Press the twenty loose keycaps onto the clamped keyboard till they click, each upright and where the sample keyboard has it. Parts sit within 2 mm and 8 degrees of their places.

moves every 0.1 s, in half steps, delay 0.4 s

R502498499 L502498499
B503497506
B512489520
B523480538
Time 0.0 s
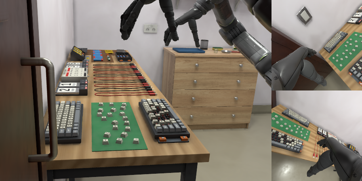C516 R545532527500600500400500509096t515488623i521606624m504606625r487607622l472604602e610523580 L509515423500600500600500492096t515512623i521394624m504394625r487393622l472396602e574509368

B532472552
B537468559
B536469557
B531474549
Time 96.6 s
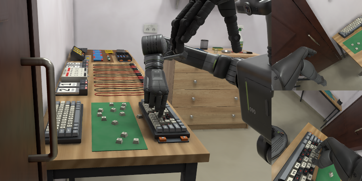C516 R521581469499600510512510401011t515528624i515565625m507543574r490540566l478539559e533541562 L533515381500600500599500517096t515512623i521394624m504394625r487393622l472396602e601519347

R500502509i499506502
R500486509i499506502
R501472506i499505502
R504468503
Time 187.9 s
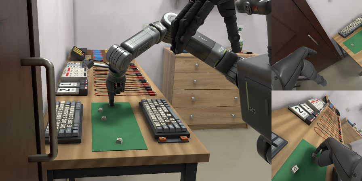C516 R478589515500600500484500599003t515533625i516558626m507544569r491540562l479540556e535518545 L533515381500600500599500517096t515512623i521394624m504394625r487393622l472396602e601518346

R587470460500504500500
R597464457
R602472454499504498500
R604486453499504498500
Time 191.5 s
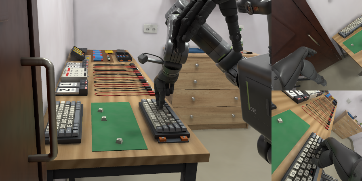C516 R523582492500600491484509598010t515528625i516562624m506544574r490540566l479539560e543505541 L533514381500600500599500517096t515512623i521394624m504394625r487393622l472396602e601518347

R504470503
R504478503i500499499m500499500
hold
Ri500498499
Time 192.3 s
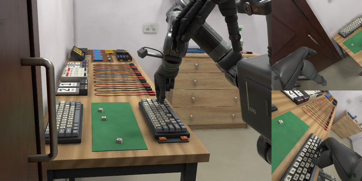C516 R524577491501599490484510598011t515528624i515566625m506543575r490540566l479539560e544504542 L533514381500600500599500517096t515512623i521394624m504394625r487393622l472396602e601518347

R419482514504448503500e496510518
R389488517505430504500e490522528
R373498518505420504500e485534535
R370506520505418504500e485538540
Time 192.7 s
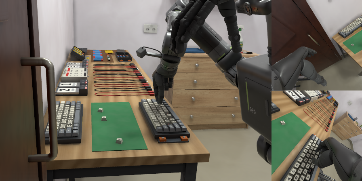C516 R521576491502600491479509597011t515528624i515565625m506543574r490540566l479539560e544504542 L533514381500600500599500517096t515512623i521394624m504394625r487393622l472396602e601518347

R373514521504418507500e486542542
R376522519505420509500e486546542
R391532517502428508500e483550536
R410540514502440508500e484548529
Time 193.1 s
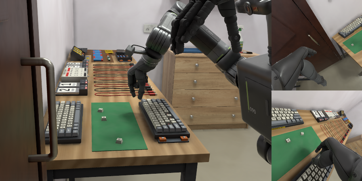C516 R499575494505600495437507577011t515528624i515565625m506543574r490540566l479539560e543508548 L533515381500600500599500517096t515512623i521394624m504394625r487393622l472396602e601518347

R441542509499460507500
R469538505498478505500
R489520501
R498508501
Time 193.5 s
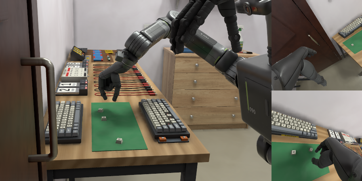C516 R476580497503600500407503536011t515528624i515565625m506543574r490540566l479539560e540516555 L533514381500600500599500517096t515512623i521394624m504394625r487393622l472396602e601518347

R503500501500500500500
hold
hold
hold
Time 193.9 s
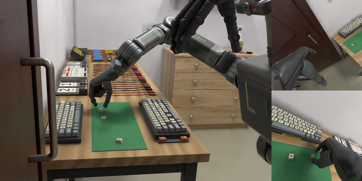C516 R469587498500600500402500522011t515528624i515565625m506543574r490540566l479539560e538522558 L533514381500600500599500517096t515512623i521394624m504394625r487393622l472396602e601519347

R500514500498502501500t500505500i501496500
R500526500
R501524502500502500500t500505500i500496500
R501508502t500505500i500496500
Rt500505500i500496500
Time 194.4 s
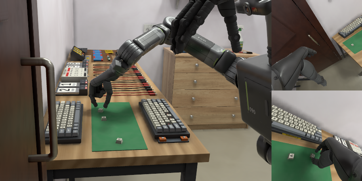C516 R470587498500600500402500522011t515528624i515565625m506543574r490540566l479539560e538522558 L533515381500600500599500517096t515512623i521394624m504394625r487393622l472396602e601519347

Rt500506500i500499500
R501502502t500505498i500496499m500500499l500500499
Rt501506497i501495498m500500497r500500497l500500497
Rt500508498i501492498
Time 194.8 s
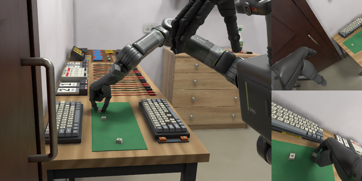C516 R469590498500600500403500523004t515533625i516561625m506543574r490540566l479539560e537524558 L533514381500600500599500517096t515512623i521394624m504394625r487393622l472396602e601519347

R503500501m500500497r500500497l501500497
R503488501m500500497r500501497l501501498
R504478500t501507498m500500497
R518476495
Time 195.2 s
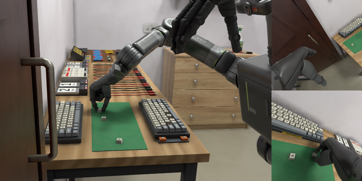C516 R469590498500600500403500523002t515535625i516560626m507543573r490540565l478539558e537524558 L533515381500600500599500517096t515512623i521394624m504394625r487393622l472396602e601519347

R538484486500498500500e509482500
R565492472500494500500e512478501
R587494460500490500500e512478501
R604488453500484500500e515476503
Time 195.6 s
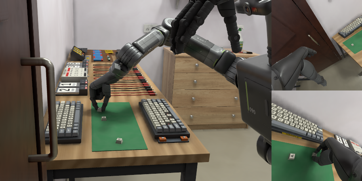C516 R469589498500600500403500523002t515535625i516560626m507544569r490541561l479540555e537524558 L533515381500600500599500517096t515512623i521394624m504394625r487393622l472396602e601519347

R611478449500478500500e516474500
R614470450500474500500e519470497
R613464448500474500500m500500499r500501499l500500499e519466492
R616474449501474497500e514468483
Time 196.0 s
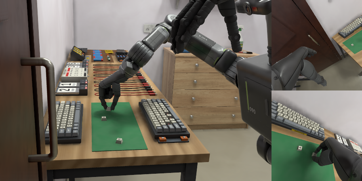C516 R483587492500600500402500519002t515535625i516560626m507544569r490541561l479540555e540518558 L533514381500600500599500517096t515512623i521394624m504394625r487393622l472396602e601518346

R617488447501474497500e506472474
R611496449499480498500e503472464
R601500455499486498500e501472456
R575500467500492500500
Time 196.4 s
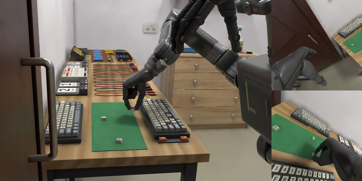C516 R502582483499600500400499504002t515535625i516560626m507544568r490541561l479540555e543514558 L533515381500600500599500517096t515512623i521394624m504394625r487393622l472396602e601518347

R550504480
R525502491499498498500
hold
hold
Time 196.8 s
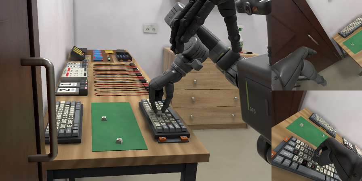C516 R526580472500600500401500489002t515535625i516560626m507544568r490542560l479540554e544506549 L533514381500600500599500517096t515512623i521394624m504394625r487393622l472396602e601518347

R501498502
hold
R503500501t500503499i500497499
R504504503500498500500t499500500i500499500
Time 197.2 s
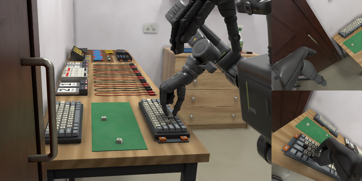C516 R531581470500600500401500488002t515535625i516560626m507544568r490542560l479540554e544506547 L533515381500600500599500517096t515512623i521394624m504394625r487393622l472396602e601518347

R504506503t500499500i500501500
R504504503500498500500t500499500i500502500
Rt501498500i500502500
Rt501497500i500503500
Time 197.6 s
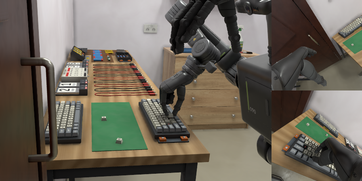C516 R531581470500600500401500488002t515534625i516560626m507544568r490542560l479540554e544506547 L533515381500600500599500517096t515512623i521394624m504394625r487393622l472396602e601518347

R501500502t500492500i499505500m500500502r500500502l500500502
Rt500492500l500499504
Rt500492500i499502500m500500502
R504498503i500500499m500500502r500500502
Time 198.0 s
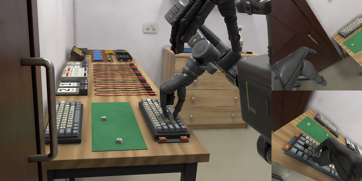C516 R531582470500600500401500487004t515534625i516562626m507544568r490542560l479540554e544506547 L533515381500600500599500517096t515512623i521394624m504394625r487393622l472396602e601518347

R507492505500500496500m500500502l500500502
R515484508502500490500t501499500m499500502r500500502
R518486508502500487500t500502500m499500502r500500502
R520494507502500487500t500503500m500500502l501500500
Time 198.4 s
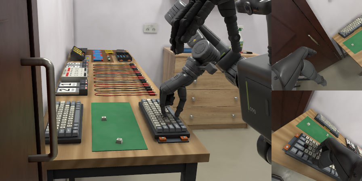C516 R531582470500600500401500487014t515526624i515566626m507544570r490541562l478539558e544506547 L533515381500600500599500517096t515512623i521394624m504394625r487393622l472396602e601518347

R512506505500500491500t500503500m500500502r500499501
R506514503500500496500
R502524504r500499501
R502530504i500500501
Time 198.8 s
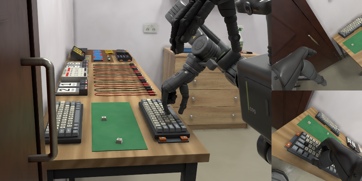C516 R534580471507600501401507487014t515526625i515565625m506543573r490541565l478539560e544506549 L533514381500600500599500517096t515512623i521394624m504394625r487393622l472396602e601518347

R504530503
R508526502i500503502
R509510504i499505503e501498497
R511494503i499507503e508492502
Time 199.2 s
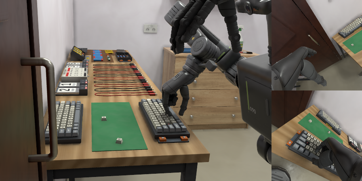C516 R535582471509600501401509487011t515528624i515563624m506543574r490540566l479539559e544507549 L533514381500600500599500517096t515512623i521394624m504394625r487393622l472396602e601518347

R508480502e512488505
R504470503i499505501
R502472504i500501500
Ri500498499
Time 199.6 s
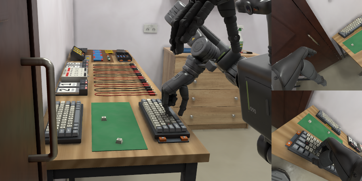C516 R535582471509600501401509487011t515528625i515564626m506543574r490540566l479539559e544506549 L533515381500600500599500517096t515512623i521394624m504394625r487393622l472396602e601519347

hold
hold
hold
R484490504498486501500
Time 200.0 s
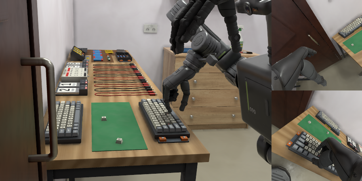C516 R535578471510600501401510487013t515528624i515567626m506544574r490540566l479539559e546505550 L533514381500600500599500517096t515512623i521394624m504394625r487393622l472396602e601518347

R462482505499468503500
R430482510499444503500
R407486513497426504500
R395494516496418505500e487580568
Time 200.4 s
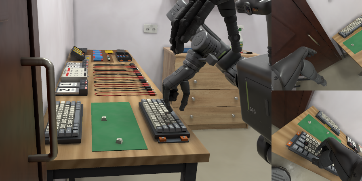C516 R535578471510600502401510486012t515528624i515565626m506544574r490540566l479539559e546505550 L533515381500600500599500517096t515512623i521394624m504394625r487393622l472396602e601518347

R395498516497418506500e487570548
R398502514495420507500e478574527
R403504514494422506500e464592510 Le500500500
R403508514496424505500e450612488
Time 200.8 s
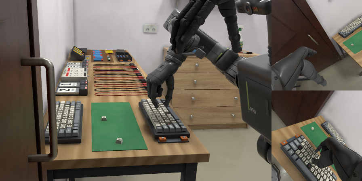C516 R520575473507600504415508449012t515528624i515565626m506544574r490540566l479539559e544515561 L533515381500600500599500517096t515512623i521394624m504394625r487393622l472396602e601518347

R399516515496420505500e442618461
R399524515495418503500e444598435
R406532514495424503500
R422538510495436503500
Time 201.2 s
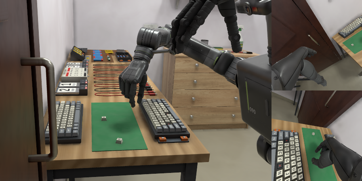C516 R500575475503600504453504412012t515528624i515565626m506544574r490540566l479539559e539530568 L533514381500600500599500517096t515512623i521394624m504394625r487393622l472396602e601518347

R450538509496458502500
R473532505498478501500
R493518504501492502500
hold
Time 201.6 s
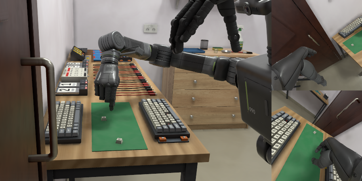C516 R480581477501600501504501400012t515528624i515565626m506544574r490540566l479539559e529549557 L533514381500600500599500517096t515512623i521394624m504394625r487393622l472396602e601518347

hold
R501498502
Rt500501500i500499500
R501508502500502500500t500505500i501494500
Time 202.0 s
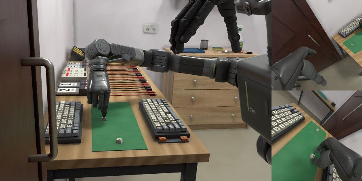C516 R475587478501600500519500402012t515528624i515565626m506544574r490540566l479539559e526553548 L533514381500600500599500517096t515512623i521394624m504394625r487393622l472396602e601518347

R501524502498504501500
R502528504t500505500i501494500
Rt499505500i500494500
R501500502t500501500i500498500
Rt500505498i500494497m500500499r500500499l500500499
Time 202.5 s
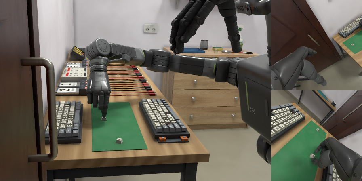C516 R475588478500600500518500402007t515531625i516562626m506543574r490540566l479539559e526554549 L533515381500600500599500517096t515512623i521394624m504394625r487393622l472396602e601518347

Rt501505498m500500497r500500497l500500497
Rt501508498i501493498
Ri501494499m500500497r500500497l500500497
Rm500500497r500500497l500501498
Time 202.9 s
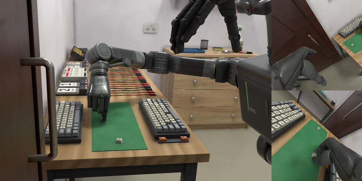C516 R475590478500600499517499401003t515533625i516559626m506543574r490540566l479539559e526556550 L533514381500600500599500517096t515512623i521394624m504394625r487393622l472396602e601518347

R503492501
R503480501m500500497r500501498l500501499
R512476498500504500500
R529478491500506500500
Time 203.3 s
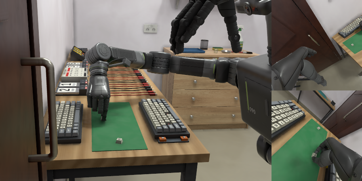C516 R475591478500600499517499401003t515533624i516558626m506544571r490540563l479539556e526556550 L533515381500600500599500517096t515512623i521394624m504394625r487393622l472396602e601518347

R553488481501524502500e516488542
R573492472500546500500
R586492470500564500500e531468567
R581488473499572498500e528458553
